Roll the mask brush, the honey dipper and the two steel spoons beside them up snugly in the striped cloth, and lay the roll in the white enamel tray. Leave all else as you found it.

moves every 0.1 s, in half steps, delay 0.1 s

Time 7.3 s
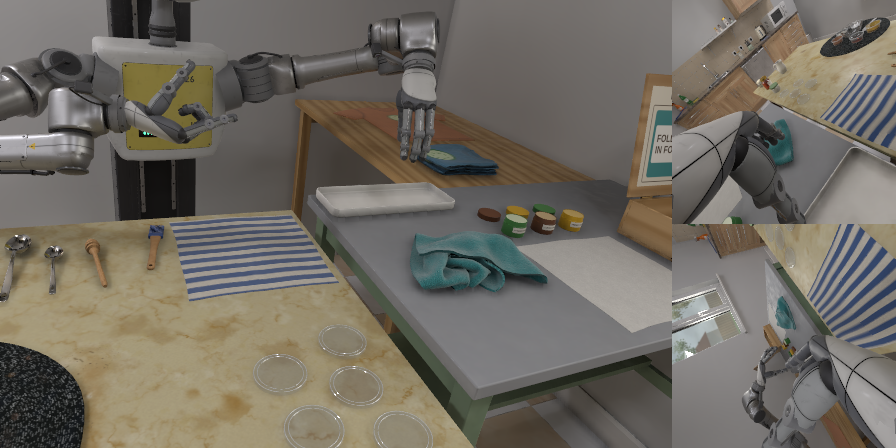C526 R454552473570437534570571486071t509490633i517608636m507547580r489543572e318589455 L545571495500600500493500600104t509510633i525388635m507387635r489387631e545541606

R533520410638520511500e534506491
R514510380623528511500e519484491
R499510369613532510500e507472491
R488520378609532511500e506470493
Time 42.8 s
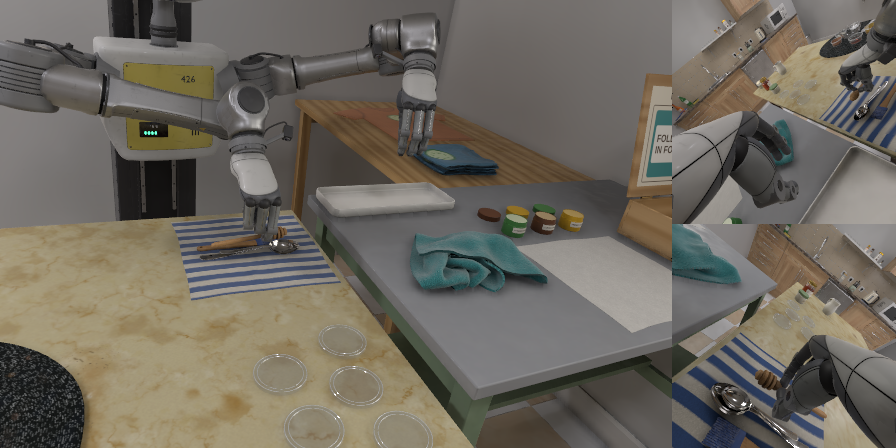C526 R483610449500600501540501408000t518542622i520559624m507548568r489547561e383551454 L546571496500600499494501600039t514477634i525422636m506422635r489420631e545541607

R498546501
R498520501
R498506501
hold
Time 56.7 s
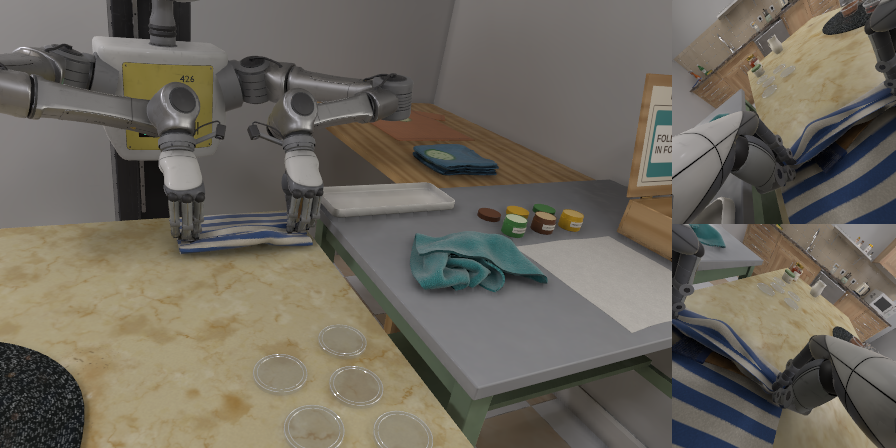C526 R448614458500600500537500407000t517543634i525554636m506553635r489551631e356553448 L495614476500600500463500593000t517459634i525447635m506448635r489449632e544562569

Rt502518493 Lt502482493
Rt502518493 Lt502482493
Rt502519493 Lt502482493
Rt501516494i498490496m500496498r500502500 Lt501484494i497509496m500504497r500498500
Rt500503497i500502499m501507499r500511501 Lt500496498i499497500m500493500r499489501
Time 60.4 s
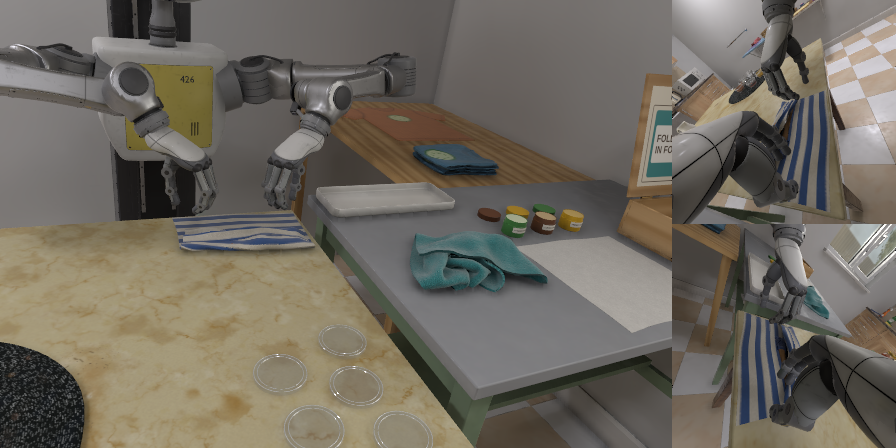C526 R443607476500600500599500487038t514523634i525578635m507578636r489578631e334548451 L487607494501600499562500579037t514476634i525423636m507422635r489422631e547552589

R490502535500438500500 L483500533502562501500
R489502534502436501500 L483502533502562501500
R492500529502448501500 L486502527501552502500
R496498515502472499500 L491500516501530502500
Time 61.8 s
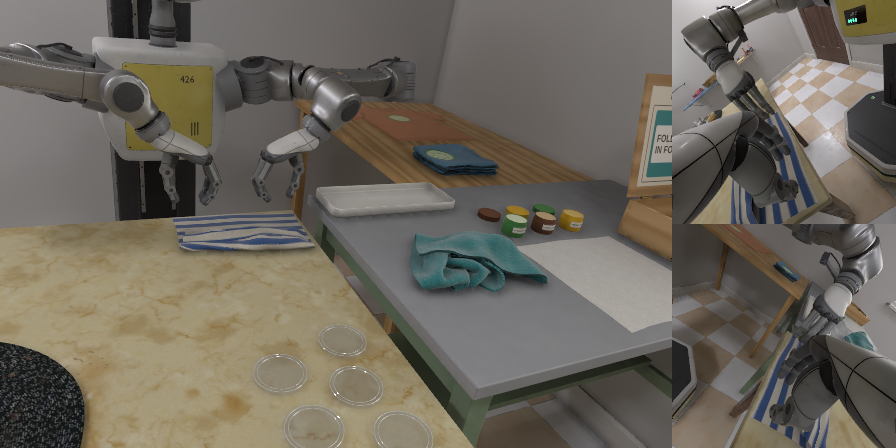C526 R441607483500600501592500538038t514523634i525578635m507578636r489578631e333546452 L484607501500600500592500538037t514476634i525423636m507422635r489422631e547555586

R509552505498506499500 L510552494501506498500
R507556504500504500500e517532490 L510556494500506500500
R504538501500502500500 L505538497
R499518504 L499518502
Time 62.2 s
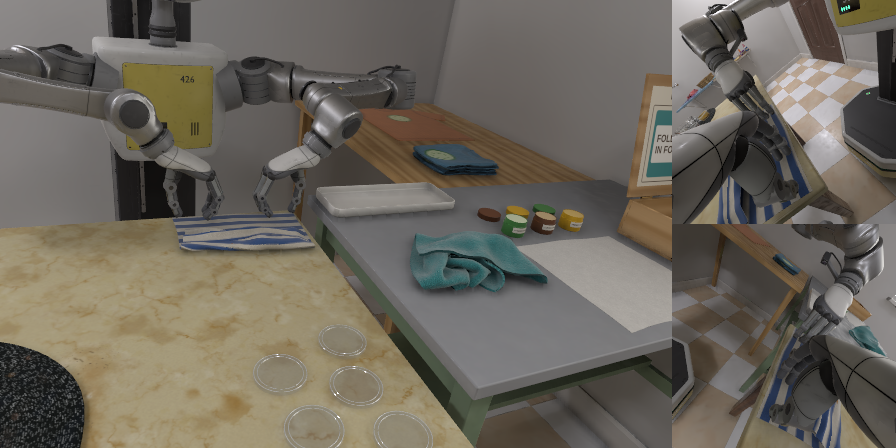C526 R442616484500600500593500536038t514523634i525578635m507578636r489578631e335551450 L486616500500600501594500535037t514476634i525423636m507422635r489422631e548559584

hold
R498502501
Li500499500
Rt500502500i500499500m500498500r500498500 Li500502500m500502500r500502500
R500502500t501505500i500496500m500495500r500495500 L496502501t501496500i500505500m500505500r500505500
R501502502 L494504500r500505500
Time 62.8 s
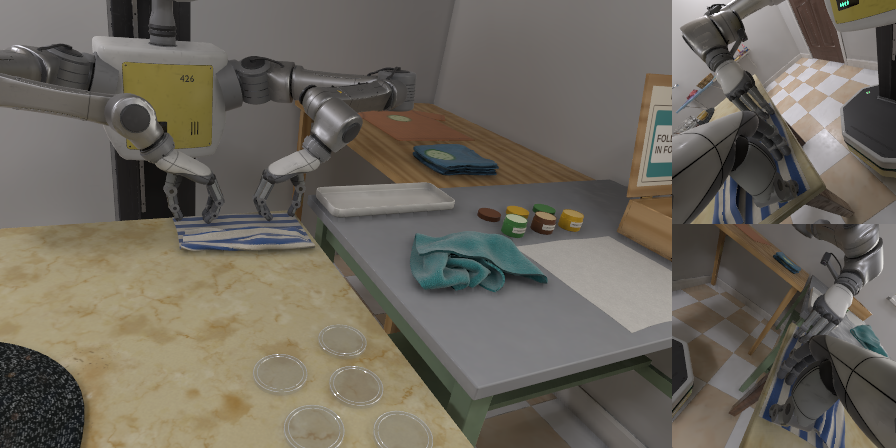C526 R442618484500600500594500535038t514524634i525578635m507577635r489578631e336552450 L485618500500600500594500535037t514476634i525423635m507422635r489422631e548560584

R503502503t501505500i500496500m500495500r500495500 L494504498i500505500m500505500r500505500
R505502504t501504500i500496500m500495500r500495500 L494504498t500497500i500505500m500505500r500505500
R505502504i500496500m500495500r500495500 L494504500t500497500i500505500m500505500r500505500
R505502504t501504500i500496500m500495500r500495500 L494504500i500505500m500505500r500505500
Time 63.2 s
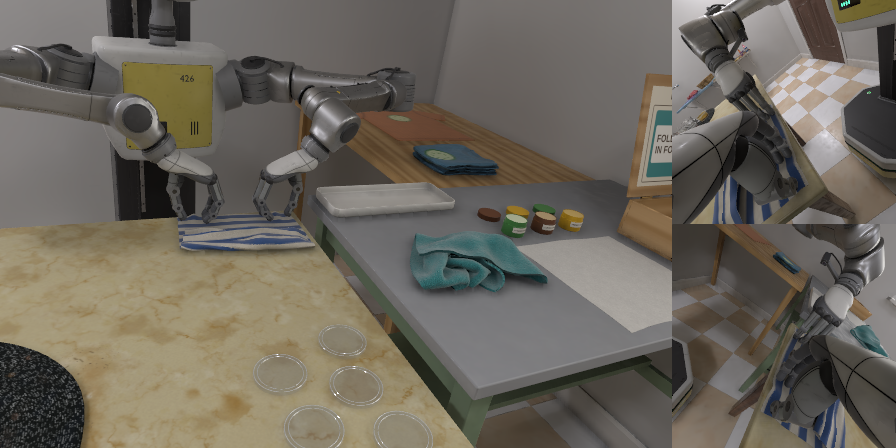C526 R443618484500600500594500535028t515529634i525573635m507572635r489571631e337552450 L484618500500600500594500535027t515472634i525428635m507429635r489428631e548561583

R505502504i500496500m500495500r500495500 L494504500t501497500i500505500m500505500r500505500
R505502504t501504500i500496500m500495500r500495500 L494504500t501497500i500505500m500505500r500505500
R505502504t501504500i500496500m500495500r500495500 L494504500t501496500i500505500m500505500r500505500
R503500503i500496500m500495500r500495500 L494506500i500505500m500505500r500505500
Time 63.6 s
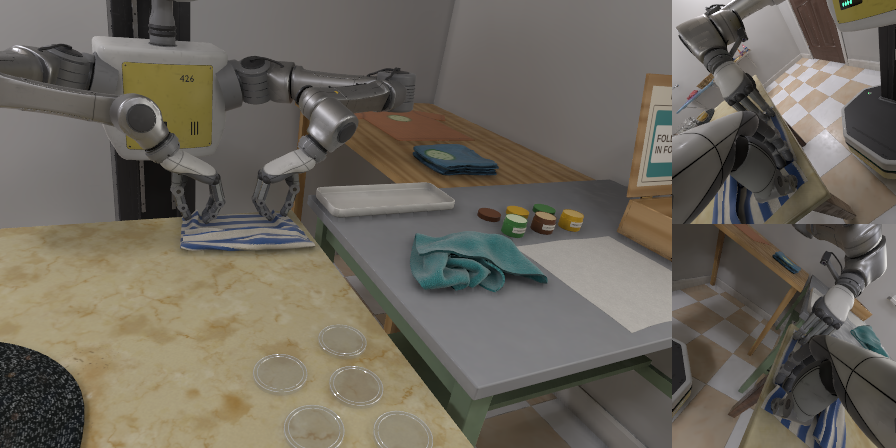C526 R445618485500600500594500535019t516532634i525568635m507566635r489565631e339552449 L483618499500600500594500535018t515469634i525434635m507435635r489435631e548561582

R503502503t501504500i500496500m500495500r500495500 L494506498t501496500i500505500m500505500r500505500
R505502504t501504500i500496500m500494499r500495500 L494506500t501496500i500505500m500505500r500505500
R505502504t501504500i500496500r500495500 L494506500i500505500m500505500r500505500
R504502501t501504500i500496500m500495500r500495500 L496506501t501496501i500505500m500505500r500506500
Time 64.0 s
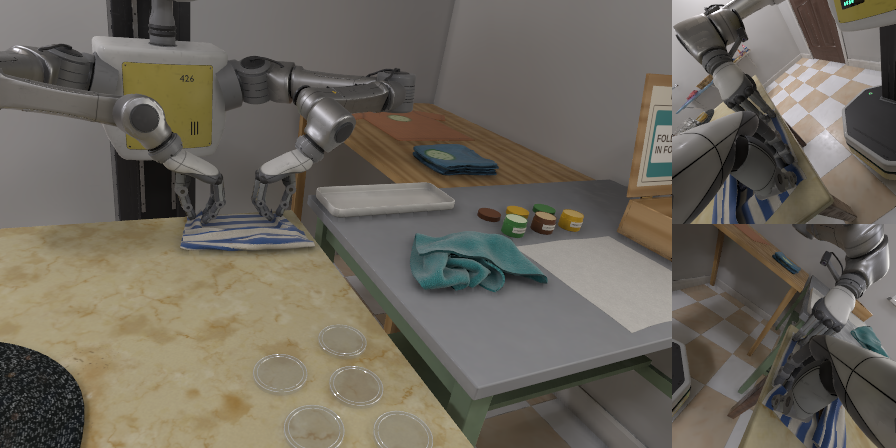C526 R446618485500600500594500535009t516537634i525563635m507560635r489558631e340553449 L482618499500600500594500535008t516465634i525440635m507441635r489441632e547561581

R501502502t501504500i500496500m500496500r500495500 Li500505500m500505500r500506500
Rt501504500i500496500m500496500r500496500 L498506501t501495500i500505499m500505500
R499502502t501504500i500495500m500495500 Lt501493500i500506499
Rt501505500i500495500m500495500 Lt501494499i500503499m500502499
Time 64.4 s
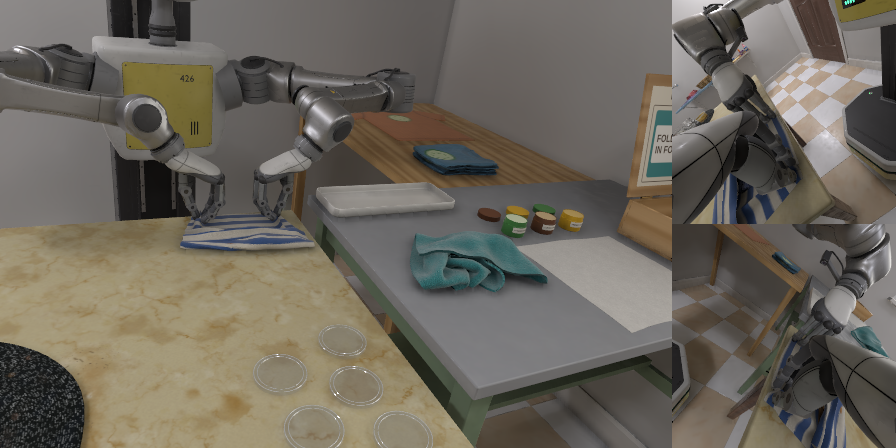C526 R447618486500600500594500535000t517540634i525558635m507555635r489553632e341553449 L481618498500600500594500535001t516463635i525445636m507447636r489448632e547561581

Ri500495500 Lt502486496i498506498m499504498
Rt501505499i499497499m500498499 Lt503479492i497510496m499507496
Rt502513496i498493498m499495498 Lt503477491i497512495m499508496
Rt502521492i497490496m499493496 L499506502t503477492
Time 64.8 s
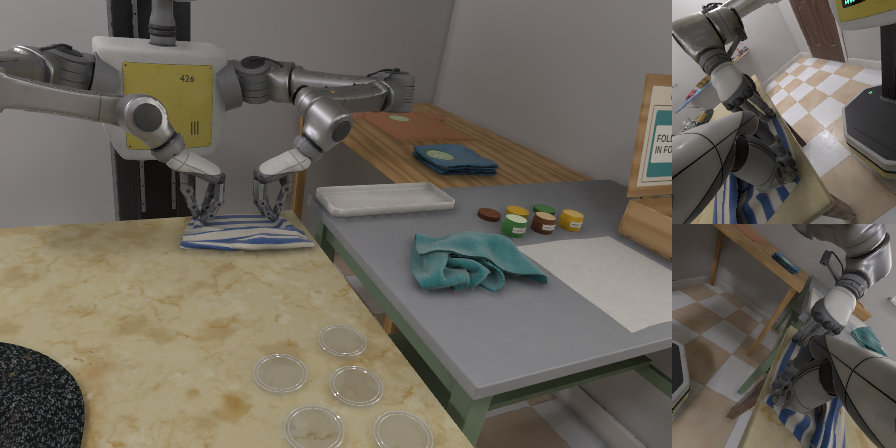C526 R447617486500600500594500535000t517540635i525554636m507553636r489552632e341553449 L481618499501600500594500535000t517461635i525447635m506447636r489449632e547561580

Rt503523491i497489495m499492496 Lt503477492
Rt503522491 Lt503478492
R498502499t502522492 L500504500t502478492
R499494498t502521492 L500498500t502478492
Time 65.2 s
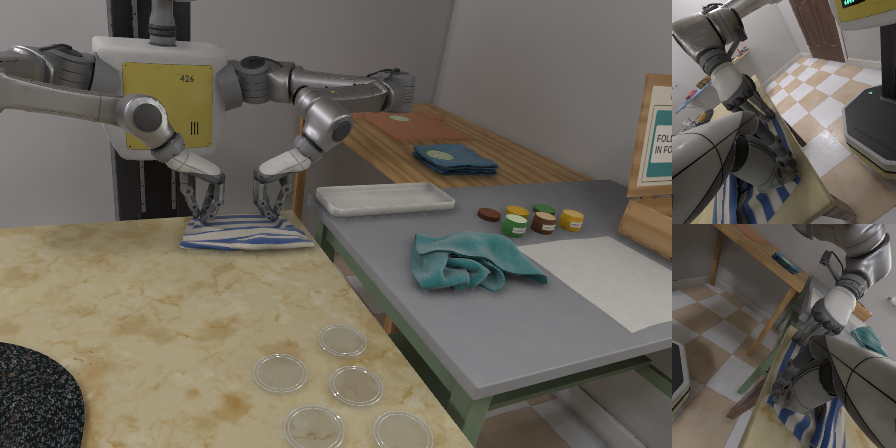C526 R447617486500600500594500535000t517542635i524555636m506553636r489552632e341553449 L481618499500600500594500535000t517460635i526448635m506447636r489449632e547561581

R499484496t502521492 L501486496t502478492
R500470494t502521492 L502470492t502478492
R500462494t502521492 L502460492t502478492
R501472496t502521492 L499472496t502478492
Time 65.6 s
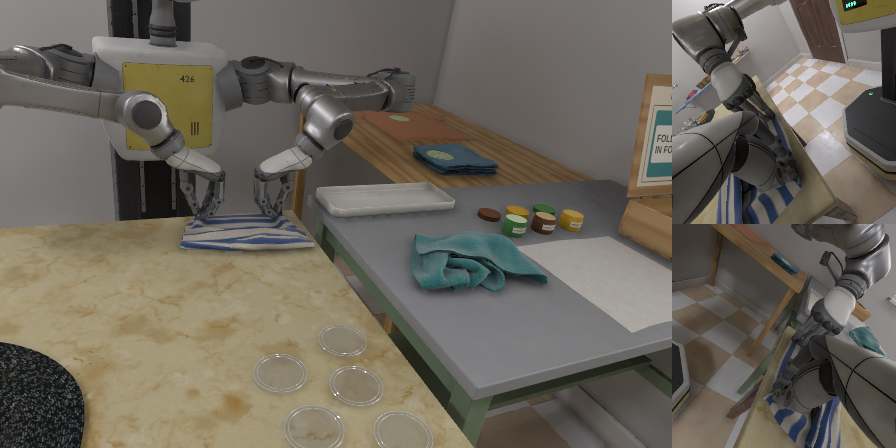C526 R447615484500600500594500535000t517542635i524555636m506553636r489551632e340551450 L482615497500600500594500535000t517460635i526447635m506447636r489449632e547560580

Rt502521492 Lt502478492
Rt502521492 L500498500t502478492
Rt502521492 Lt502478492
Rt502521492 Lt502478492
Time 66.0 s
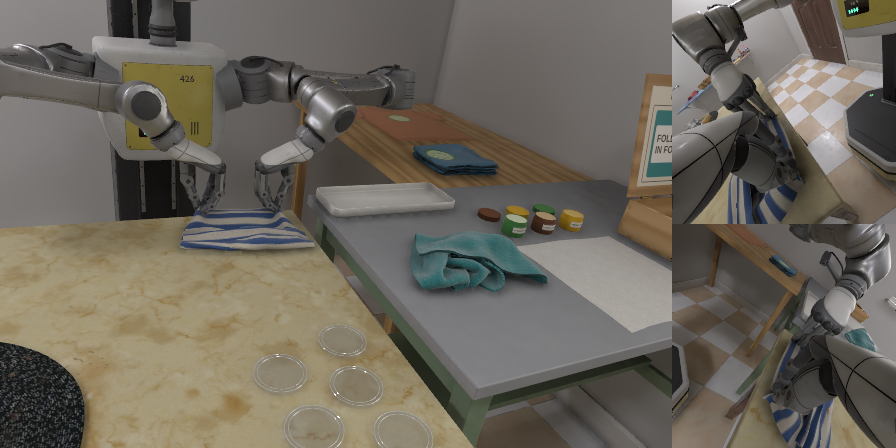C526 R447611484500600500594500535000t517542635i524555636m506553636r489551632e340549450 L482612497500600500594500535000t517460635i526447635m506447636r489449632e547558580

Rt502521492 Lt502478492
R498498499t502521492 Lt502479492
R503482488t502521492 L503482488t502479492
R510458472t502521492 L510456472t502478492
R517446453t502521492 L517444455t502478492
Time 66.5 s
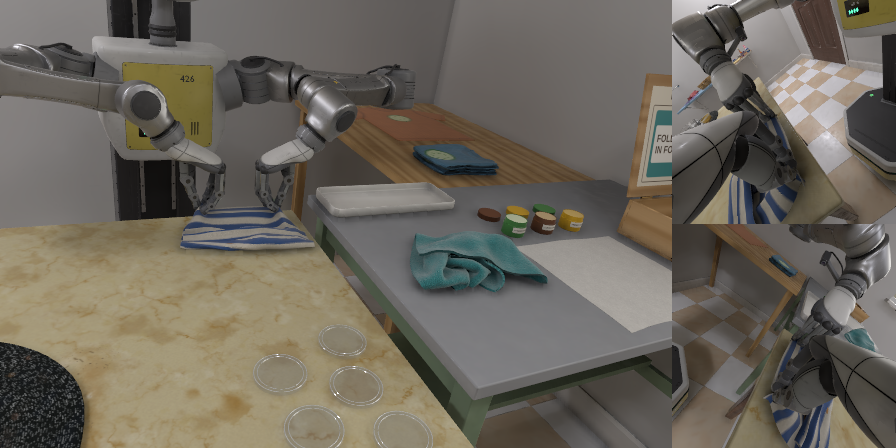C526 R447611484500600500594500535000t517542635i524555636m506553636r489551632e340548450 L482612497500600500594500535000t517460635i526447635m506447636r489449632e547558579

R520450441t502521492 L520448443t502479492
R524466434t502521492 L522464434t502479492e482494445
R526478426t502521492 L526476426t502479492e478496438
R526498428t502521492 L526496428t502479492e479508442
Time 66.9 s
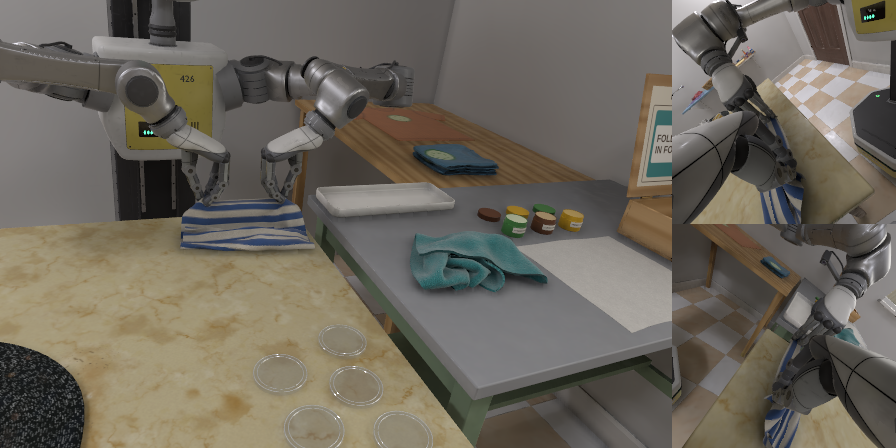C526 R452601471500600500594500535000t517542635i524555636m506553636r489551632e342544451 L486601485500600500594500535000t517460635i526447635m506447636r489449632e544556570

R525512432t502521492 L525512430t502479492e478516444
R521526439t502521492 L523526440t502479492
R518532449t502521492 L521532448t502479492
R514536458t502521492 L516536459t502479492
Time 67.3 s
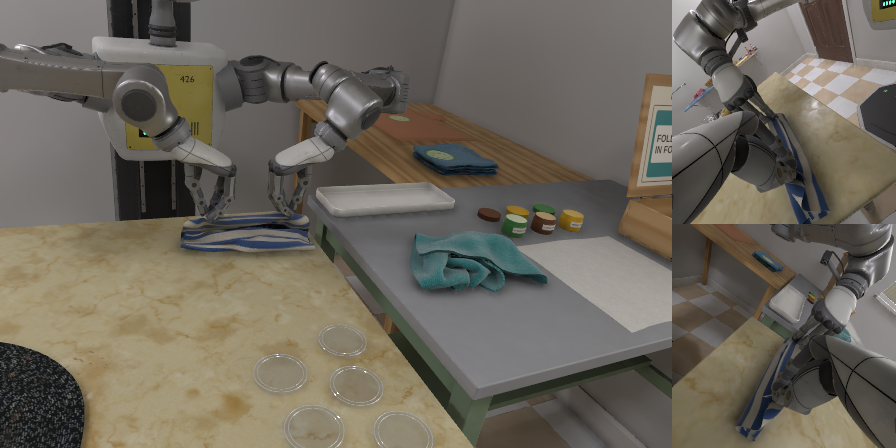C526 R457603457500600501593500536000t517542635i524555636m506553636r489551632e347548449 L492602470499600501594500535000t517460635i526447635m506447636r489449632e539558559

R511536468t502521492i498488495e522522496 L511536468t502479492
R509534475t502521492 L509532475t502479492
R507530481t502521492 L508530479t502479492
R503520488t502521492 L505520489t502479492
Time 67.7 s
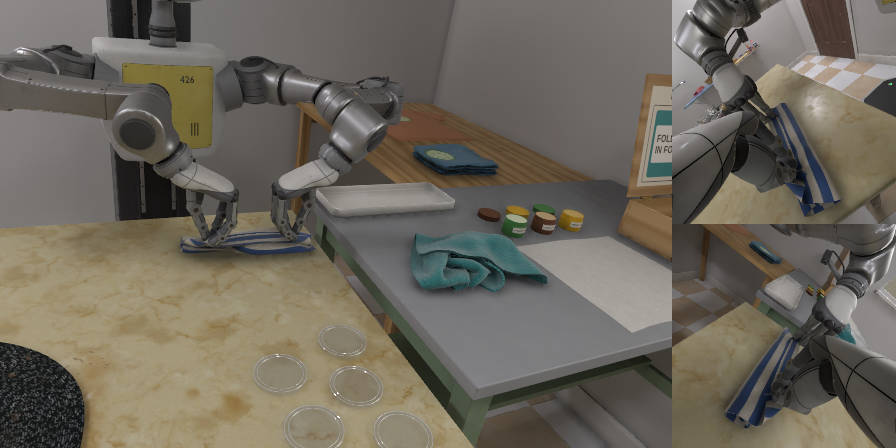C526 R460610449500600501594500535000t517542635i525555636m506553636r489551632e351553448 L495610462500600501594500535000t517460635i526447635m506447636r489449632e537563553

R502508494t502521492 L501510496t502479492
Rt502521492 Lt502479492
Rt502521492 Lt502479492
Rt502521492 Lt502479492
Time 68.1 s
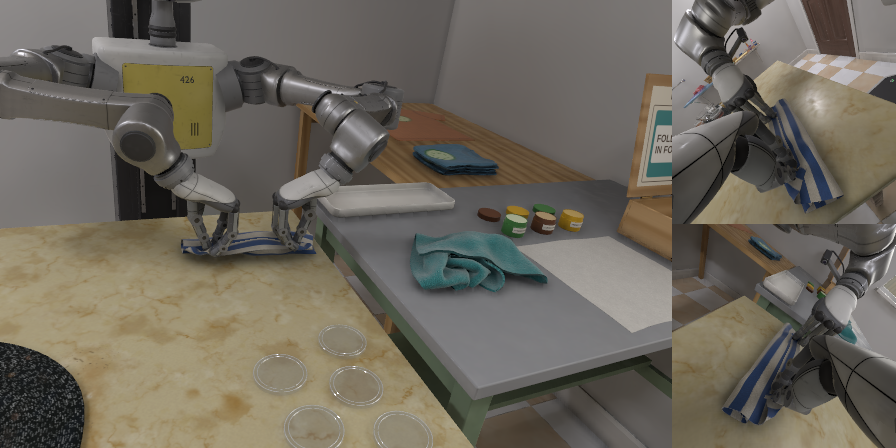C526 R461613447500600500594500535000t517542635i525555636m506553636r489551632e352555448 L495613460500600500594500535000t517460635i526447635m506447636r489449632e536565551

Rt502521492 Lt502479492
Rt502521492 Lt502479492
Rt502521492 Lt502479492
Rt502521492 Lt502479492
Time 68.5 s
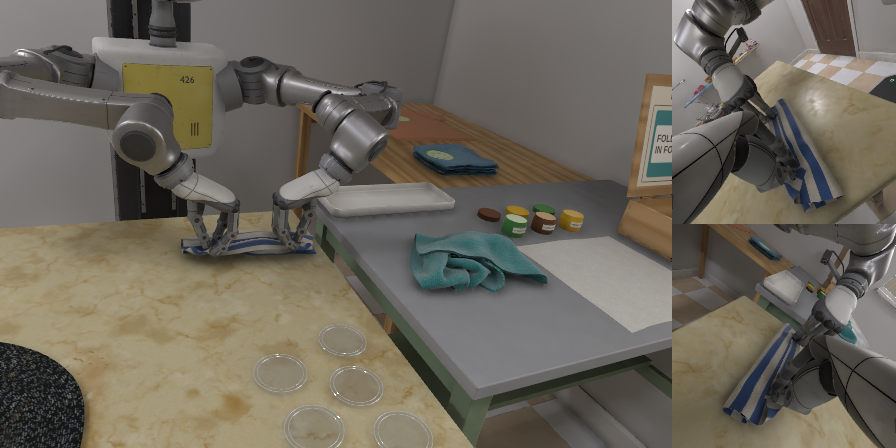C526 R461613447500600500594500535000t517542635i525555636m506553636r489551632e352555448 L495613460500600500594500535000t517460635i526447635m506447636r489449632e536565551

Rt502521492 Lt502479492
Rt502521492 Lt502479492
Rt502521492 Lt502479492i496510495
R498498501t501513495i499495498m500499498r500505501 Lt501486495i498504498m500501498r500494501
R496498501t499496498i500510500m500511499r500515501 L501498502t499502498i500487502m500490499r500485501
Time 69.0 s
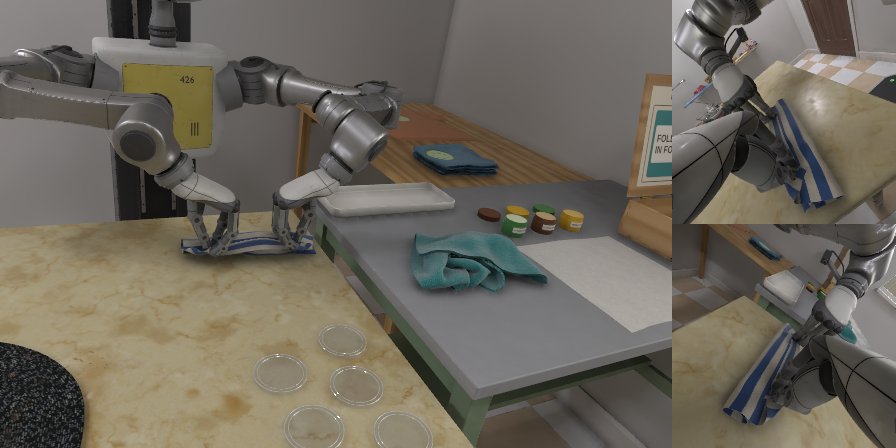C526 R461613447500600500594500535000t517542635i525555636m506553636r489551632e352555448 L495613460500600500594500535000t517460635i526447635m506447636r489449632e536565551

R494498500t497483500i501521500m500526502r500523500 L503498503t497515499i500481501m500479499r500477500
R492496500t497480500i500519500m500519500r500517499 L505496505t497519500i500478500m500481500r500484499
R490494499i500515500m500513500r500508499 L507494506i499485499m500486500
R490492499t499494500r500506500 L507490504t499506500m500493500r500494500
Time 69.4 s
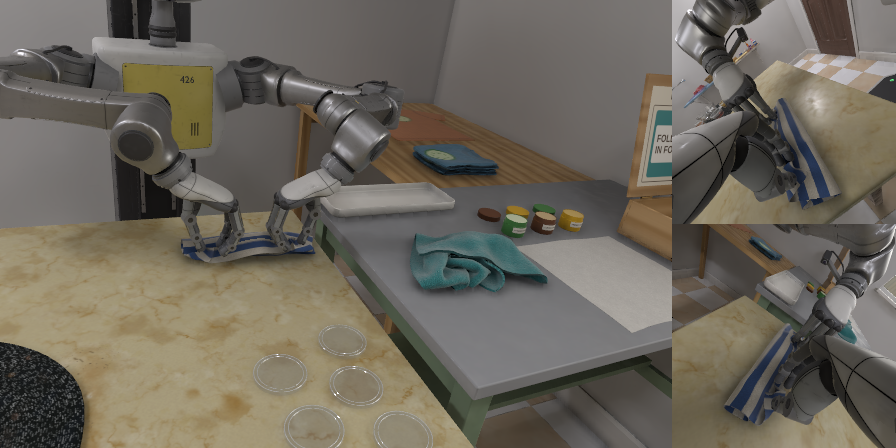C526 R460613447500600500594500535027t515530634i526572636m506574637r489572632e351555448 L496613461500600500594500535025t515470634i525429636m507429635r489428632e536565552

R490484497i499502499r500505500 L507482504r500495500
R490474497 L507474504e498484499
R490462497 L507464506
R492456500 L507456506
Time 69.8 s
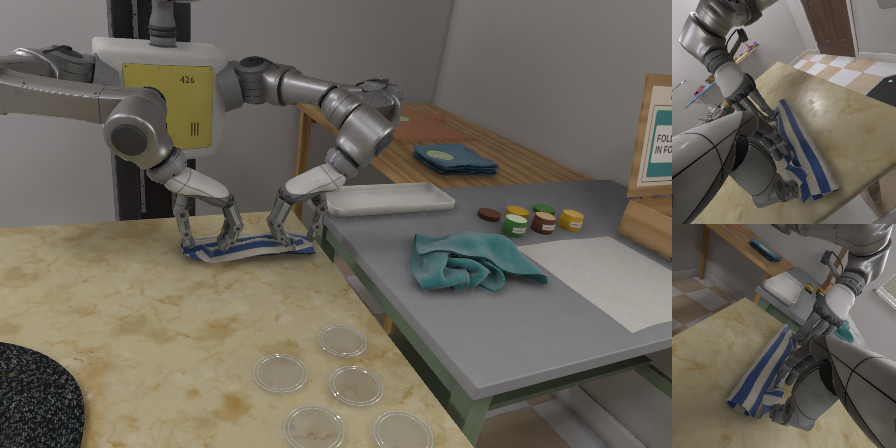C526 R458611446500600500594500535038t514523634i525578635m506577636r489578632e349553448 L498611461500600500594500535038t514477634i524422635m507422635r489422632e536563553

R494468500 L505468504
Ri500500501 L501486502
L498498501
hold
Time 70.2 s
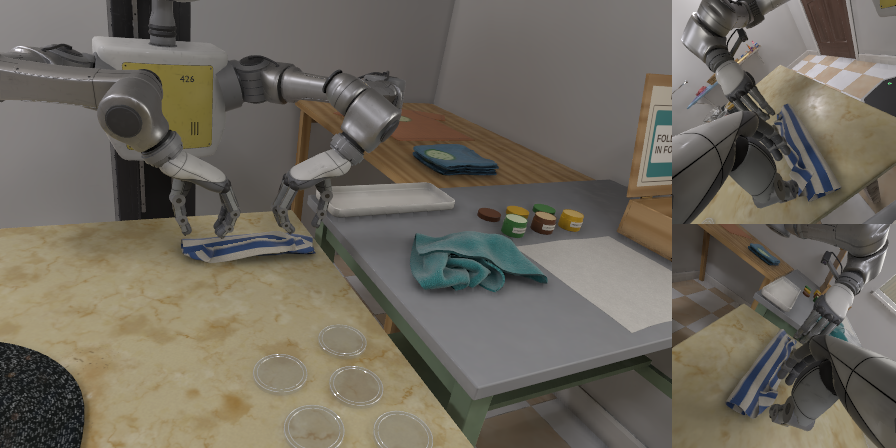C526 R457604446500600500594500535038t514523634i524578635m506577636r489578631e348551449 L499604462500600500594500535038t514477634i524422635m507422635r489422631e537560553

hold
hold
R499496502
hold
hold
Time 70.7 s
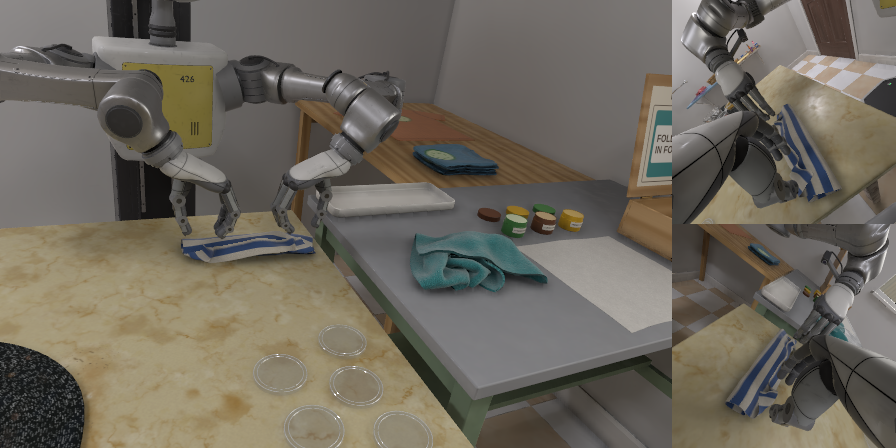C526 R457604446500600500594500535038t514523634i524577636m506577636r489578631e348551449 L499604462500600500594500535038t514477634i524422635m507422635r489422631e536560553

R499498504
hold
hold
R495500503502526501500t500498500i500502500m500503500r500502500 L500498506499474502500t499503500i500497500m500497500r500496500
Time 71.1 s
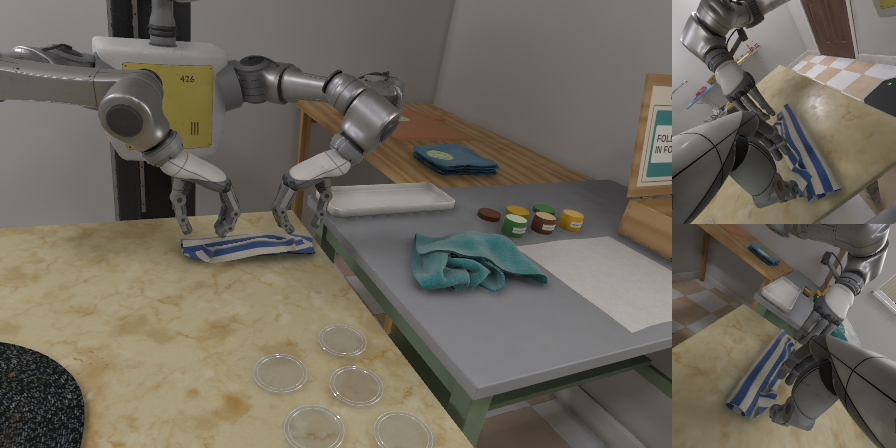C526 R457604446500600500594500535038t514523634i524577636m506577636r489578631e348551449 L499604462500600500594500535038t514477634i524422635m507422635r489422631e536560553

R491500504502550499500t499495500i500506500m500506500r500506500e469472508 L504498509501450502500t499507500i500493500m500493500r500493500
R488498507502562499500t499492500i500509500m500509500r500509500 L506498514501438502500t498510500i500490500m500490500r500490500
R486498506503562497500t498490500i500511500m500510500r500510500 L505498514499438504500t498511500i500489500m500489500r500490500e521476551
R488502505503562497500t498489500i500511500m500511500r500511500 L505500512499436504500t498511500i500489500m500489500r500489500
